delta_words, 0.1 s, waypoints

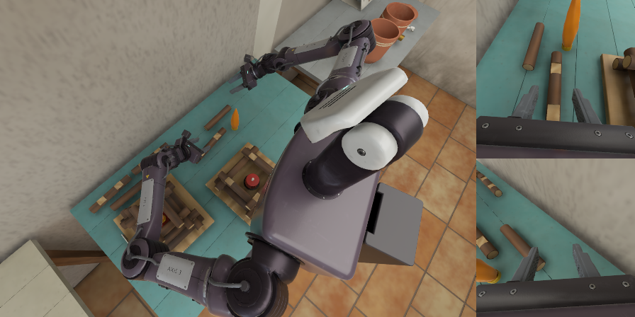R 13 845 733, -79 60 -11, -14 0 99, 52. L -111 871 433, 46 64 61, 80 0 -60, 52. Base. Camera 964, 5 92 39, 100 -5 0

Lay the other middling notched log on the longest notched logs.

R up 1 tipaway 0 L right 3 down 24 tipaway 0 B500500500
